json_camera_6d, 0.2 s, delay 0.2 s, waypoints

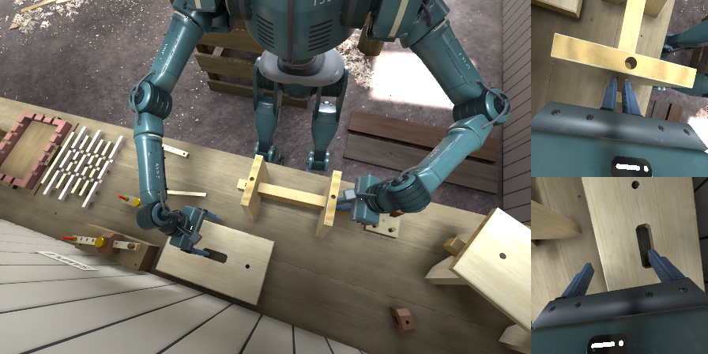R -169 181 750, 49 41 77, -29 91 -30, 97. L 209 76 677, -38 20 90, 25 -92 31, 11. Base. Camera 826, -9 -34 -94
{"right": {"position": [-0.169, 0.181, 0.750], "rotation": [0.822, 0.080, -0.563, -0.293, 0.908, -0.299], "gripper": 0.097}, "left": {"position": [0.209, 0.076, 0.677], "rotation": [-0.890, -0.344, -0.299, 0.252, -0.918, 0.308], "gripper": 0.011}, "base": [0.000, 0.000, 0.000]}

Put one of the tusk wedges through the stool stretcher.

{"right": {"position": [-0.169, 0.181, 0.750], "rotation": [0.824, 0.082, -0.561, -0.296, 0.906, -0.303], "gripper": 0.097}, "left": {"position": [0.210, 0.073, 0.677], "rotation": [-0.890, -0.340, -0.302, 0.249, -0.920, 0.302], "gripper": 0.036}, "base": [0.000, 0.000, 0.000]}
